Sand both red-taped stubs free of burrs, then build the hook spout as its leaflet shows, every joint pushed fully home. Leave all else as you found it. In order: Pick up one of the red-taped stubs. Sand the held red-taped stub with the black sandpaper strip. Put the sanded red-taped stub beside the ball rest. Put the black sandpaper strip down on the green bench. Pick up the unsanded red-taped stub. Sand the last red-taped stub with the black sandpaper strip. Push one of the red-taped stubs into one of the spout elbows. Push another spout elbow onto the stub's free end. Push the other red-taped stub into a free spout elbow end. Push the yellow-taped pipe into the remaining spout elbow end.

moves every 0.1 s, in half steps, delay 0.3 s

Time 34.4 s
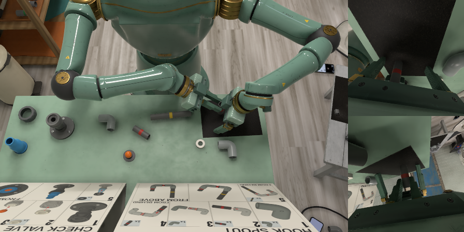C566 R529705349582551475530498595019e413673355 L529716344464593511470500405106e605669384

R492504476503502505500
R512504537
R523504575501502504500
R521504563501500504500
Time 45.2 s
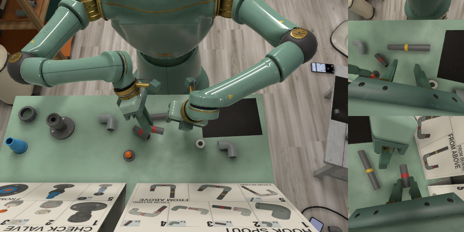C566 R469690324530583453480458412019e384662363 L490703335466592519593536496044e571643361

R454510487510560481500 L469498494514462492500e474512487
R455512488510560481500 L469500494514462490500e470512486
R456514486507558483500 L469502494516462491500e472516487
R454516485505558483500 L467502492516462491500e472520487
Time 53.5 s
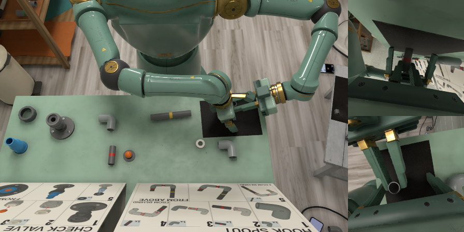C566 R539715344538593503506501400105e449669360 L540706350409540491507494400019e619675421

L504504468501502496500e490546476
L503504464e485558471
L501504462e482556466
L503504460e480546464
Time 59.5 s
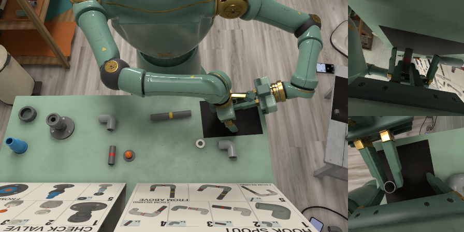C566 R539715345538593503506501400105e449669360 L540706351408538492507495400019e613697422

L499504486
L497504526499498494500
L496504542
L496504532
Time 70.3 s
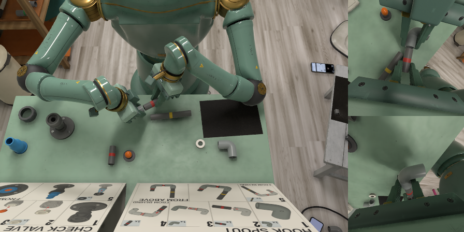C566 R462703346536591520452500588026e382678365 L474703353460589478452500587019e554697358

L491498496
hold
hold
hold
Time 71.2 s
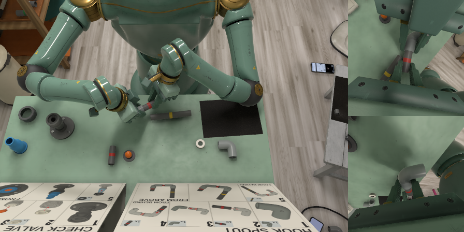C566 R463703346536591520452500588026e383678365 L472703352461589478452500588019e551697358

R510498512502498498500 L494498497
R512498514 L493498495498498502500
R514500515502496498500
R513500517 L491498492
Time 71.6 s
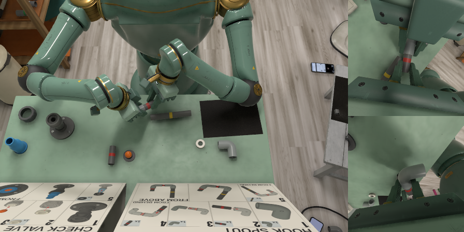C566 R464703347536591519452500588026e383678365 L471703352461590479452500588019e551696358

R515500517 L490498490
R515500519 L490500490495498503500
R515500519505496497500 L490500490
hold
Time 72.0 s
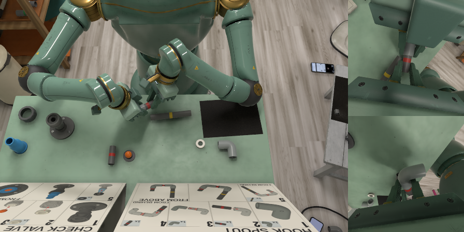C566 R464703347535592519452500588026e384678364 L471703352461590480452499588019e551696357

hold
hold
hold
hold
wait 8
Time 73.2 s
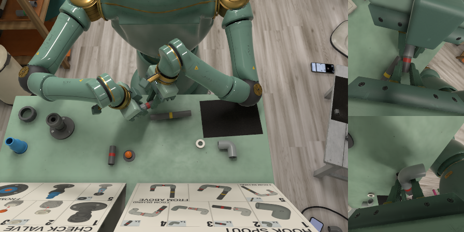C566 R465703348535592519452500588026e384678364 L471703352461590479452500588019e551696357

hold
hold
hold
hold
hold
hold
hold
hold
hold
hold
R515500517
hold
hold
R513500517
hold
hold
hold
hold
hold
L490500490
hold
hold
hold
hold
hold
hold
hold
L490500490
hold
hold
hold
hold
hold
hold
hold
L490500490
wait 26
R513500517
hold
hold
hold
hold
hold
hold
hold
hold
hold
hold
hold
hold
hold
hold
hold
hold
hold
hold
hold
hold
hold
hold
hold
R513500517 L490500490
hold
hold
hold
hold
hold
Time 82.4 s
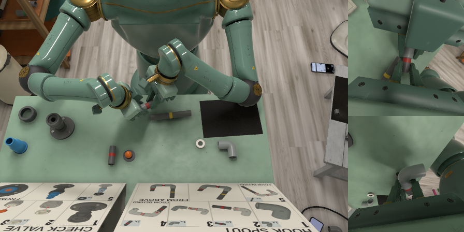C566 R465703348535592519452500588026e384678364 L471703352461590479452500588019e550696357

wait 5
R508500512 L491500492
R505500507502498498500 L493500493
R502500500500500498500 L495500495498498502500
R498500498 L498500500
R498500498
R498500500500502500500 L500500502
R498498500
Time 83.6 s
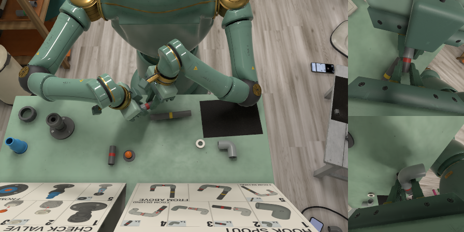C566 R464703347536591519452500588026e384678364 L470703351461590478452500588019e550696357

hold
hold
R500498500
R502498502 L502498502500500500518
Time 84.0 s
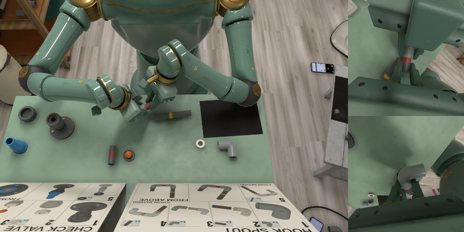C566 R464703347536591519452500588026e384678364 L470703351461589478451500587019e550697358

R502498502500500500500
hold
hold
R500500502 L500496502
L505484505e501488496
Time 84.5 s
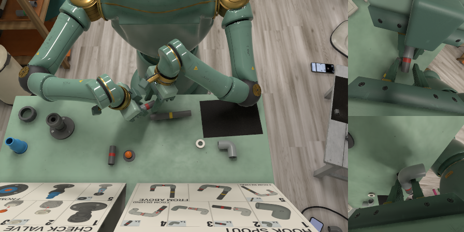C566 R464703347536591519452500588026e384678364 L470703351461589478451500587037e550697358

L515472507500500500503e512474492
L535462496500492498500e530458489
L554464484503482496505
L574476463505472497500
L587490447507462495503
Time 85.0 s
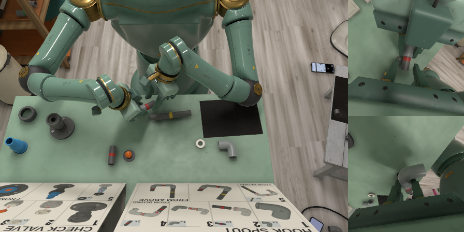C566 R464703347536591519452500588026e384679364 L472699352461589478451500587040e553692356

L593496438507456495500
L593500438505454495503e567482523
L592502440503456496500e560490525
L594504440503456496500e556492527
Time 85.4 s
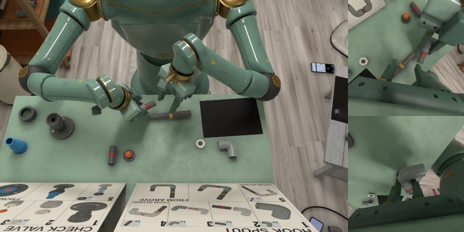C566 R464703347536591519452500588026e384679364 L489695343469591473432499574048e568684358

L595506438501454496500e550494526
L592508440498454498500
L592512440496454497500
L591516439496456499500
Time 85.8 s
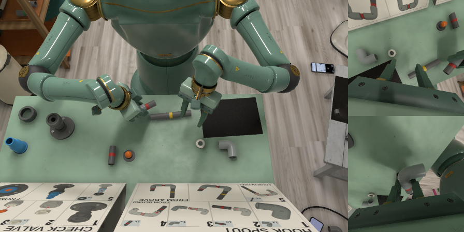C566 R464703347536591519452500588026e384678365 L508696329481593468412498548051e580683364

L581520448496462499500
L567522457496468499500
L549522468496476499500
L533520478496484499500e502524509
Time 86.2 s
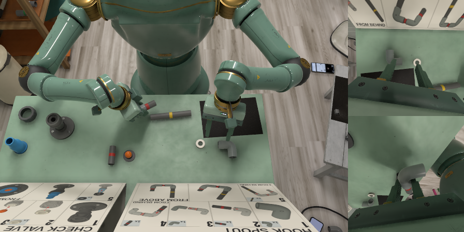C566 R464703347536591519452500588026e384678365 L530700315494592462401500515051e587684369

L518514489
L507506495498498500500
L502500500
hold
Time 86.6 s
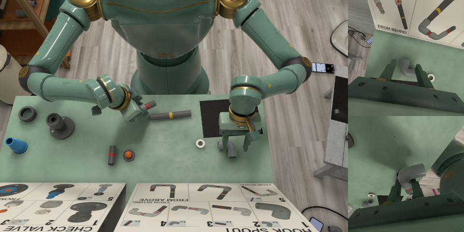C566 R464704347536591519452500588026e384679364 L537704310499592460400500502051e589688371

hold
hold
L493518503500498500500
L489538504
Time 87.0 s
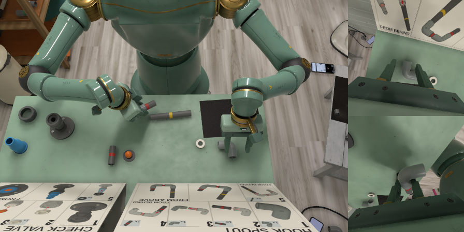C566 R464703347536591519452500588026e384678364 L538704310499591459400500502051e589689371

L489548502500498500500
L494542501
L498530502
L500516502500500500460
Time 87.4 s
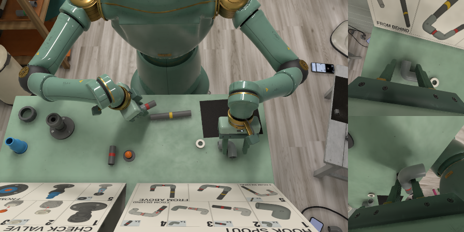C566 R464704347536591519452500588026e384679364 L536711310500591460400500501051e588693372

L500506502500500500460
L500500502500500500467
hold
hold
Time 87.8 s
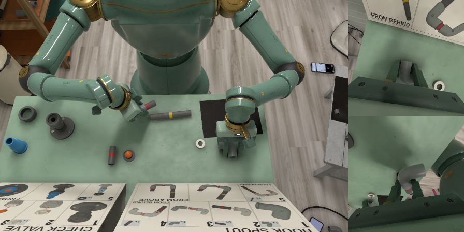C566 R464703347536591519452500588026e384678364 L536716310500591460400500500027e588696373

hold
Le504492501
Le516470501
Le524452500
Le526446501
L500500502e522446500
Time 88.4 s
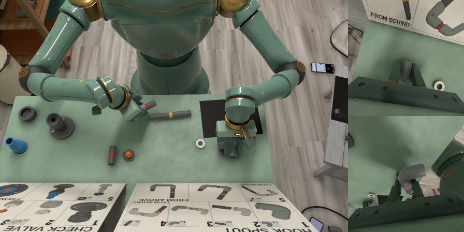C566 R464703347536591519452500588026e384678365 L536715310500591460400500500026e589693373

Le520446502
Le514448501
hold
hold
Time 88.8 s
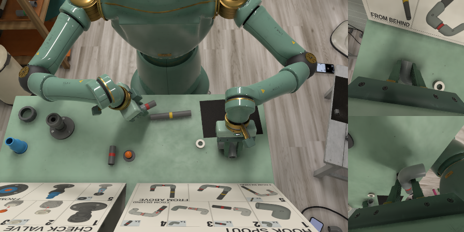C566 R464703347536591519452500588026e384678364 L536715310500591459400500500026e594682373

R502498500 L500498502
R509490498 L497484506500502500500
R522486492502500500500 L492466513502506500500
R546486484504498499500 L471456533504522499500
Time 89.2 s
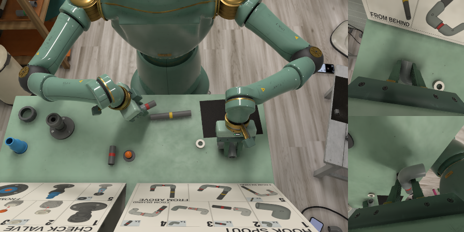C566 R465703347536591519452500588026e384678364 L536715310500591459400500500026e595678374

R563492477504498499500 L449456554506538499500
R557506480504500499500 L439466566507548497500
R539518487502500498500 L434476569506552499500
R518514493 L432484571504552501500
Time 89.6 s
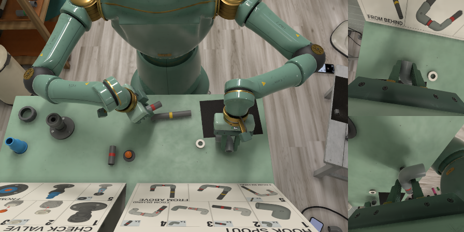C566 R473701344536591523451498587026e392676360 L530708316495592462401501515026e594674373

L432488571502552500500
L434492571502552502500
L432496571502554502500
L432498571499554504500
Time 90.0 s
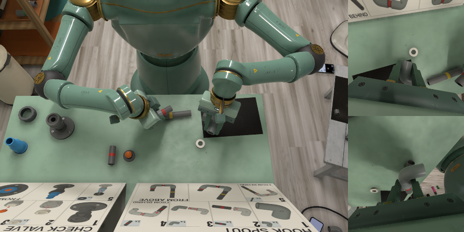C566 R478704342536590524451497587026e397678359 L516704331482593468413501550026e592673371

L434502571497552506500
R500496500 L442504562495544505500
L450504548497534504500
L461502523500520502500
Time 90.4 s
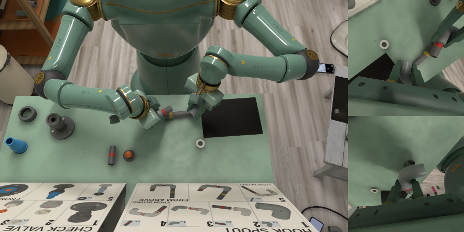C566 R478704342536590524451497587026e397678359 L502704346470592477439500579026e587676367

L473500503
L485500495
L494498497
L498498498
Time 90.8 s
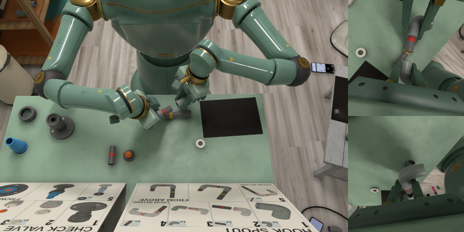C566 R478703342536590524451497587026e397677359 L494705351465592481452500588026e582678364

hold
hold
hold
L496498499497498506500
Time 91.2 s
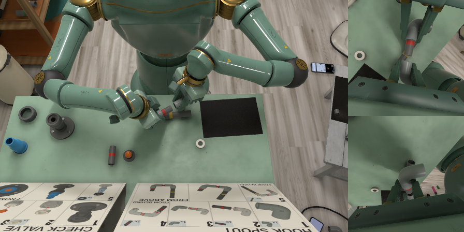C566 R478703342537590524451497587026e397677359 L493705350465592481452500588026e581678363

L493498495495496507500
L491498494497498506500
R500498502 L489498494
L489498496
L491498496
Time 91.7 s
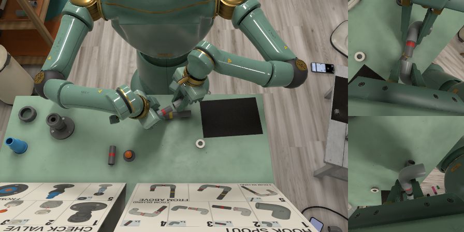C566 R478703342536590524451497587026e397677359 L492704350462590478451500587026e581680363

L491498496
L491498496
L494498497
hold
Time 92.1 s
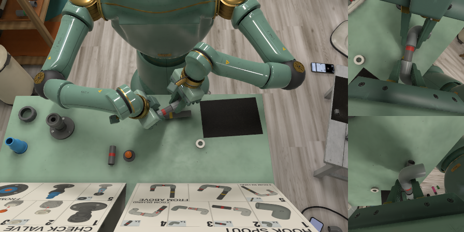C566 R478703342537590524451497587026e397677359 L490704349462590479451500587026e579680362

hold
R503498505 L498498500
R505500505 L494498497
R505500505 L494498497
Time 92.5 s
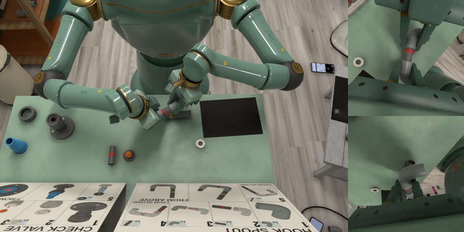C566 R478703342537590523451497587026e397677359 L489704348462590479451500587026e578680362

R505500507 L494498497
R506498509 L494498497
R506498509500498500500 L496498497
R508498510 L496496497498498502500
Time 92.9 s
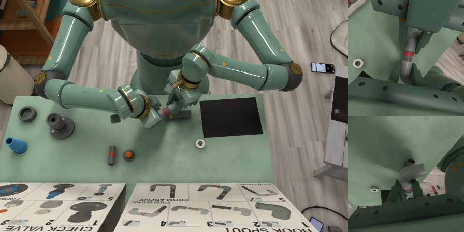C566 R479704342537590523452497587026e398678359 L487704347462590479451500587026e577680361

R508498512502496498500
hold
L495498495
R505500507 L497498495
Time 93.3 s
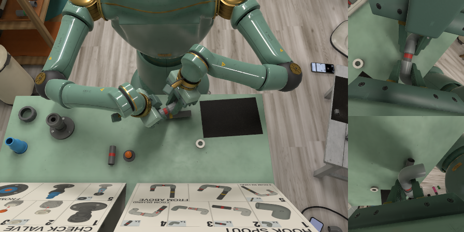C566 R479703343536590523451497587026e398677358 L488704347462590479451500587026e577680361

R503500505500498498500
R502500502 L498500498
R500500502
L500498500500500500500
R502498502500500500500
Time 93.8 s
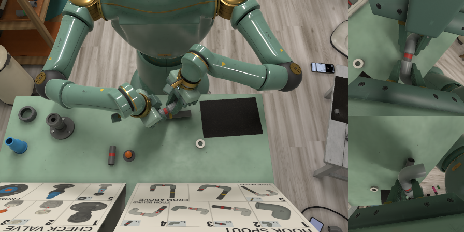C566 R479703342537590523451497587026e398677358 L487704347462590478451500587026e577680361

hold
hold
L500500500500500500517
hold
R500500502
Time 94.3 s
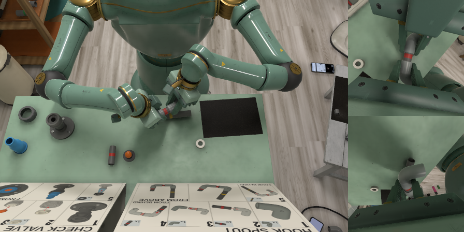C566 R479703342537590523451497587026e398677358 L487704347462590478451500587026e577680361

hold
L501494504
L509478508
L516460511500498500504
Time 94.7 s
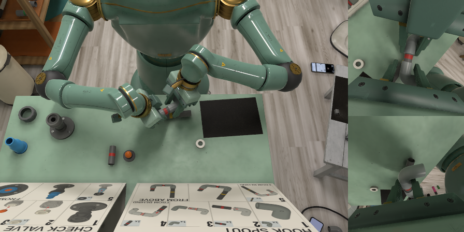C566 R479704342537590523451497587026e398678358 L487704347462590478451500587043e577680361

L518458511504490503500
L514468511509478504511
L511482508521450510500
L507490507532422514507
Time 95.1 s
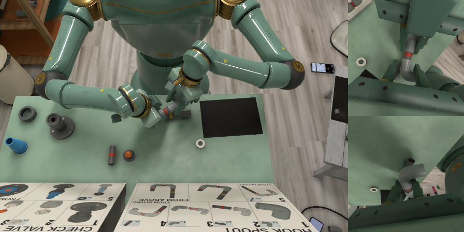C566 R479704342537590523451497587026e398678358 L490699348462590478449500586047e579674362

L507494507538406517500
L507494505539404517503
L507494507539404517500
L505494507538408517500
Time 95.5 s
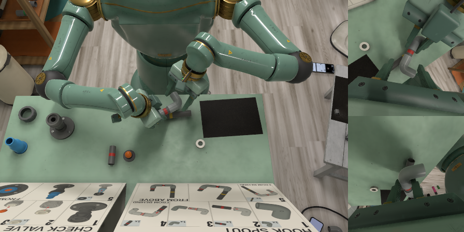C566 R479704342537590523451497587026e398678358 L492696350464591478419482556064e581666362

L503498507534414516500
L501502504530426514500
L498516502521452508500
L491530496509478504500
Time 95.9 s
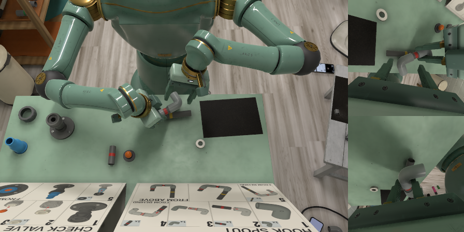C566 R479704342537590523451497587026e398678358 L493695351467592480408464486067e583658364

L489534494
L489530496
L492518499500500500500
L496510499500500500460
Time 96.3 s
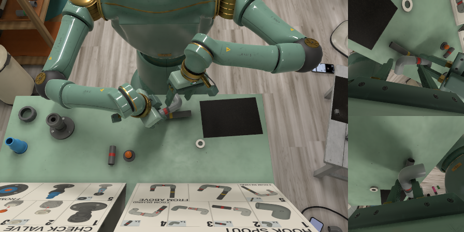C566 R479704342537590523451497587026e398678358 L492699350467593482419463454067e582660363

L498502500500500500460
L500500500500500500460
L500500502500500500490
L500500502500500500490
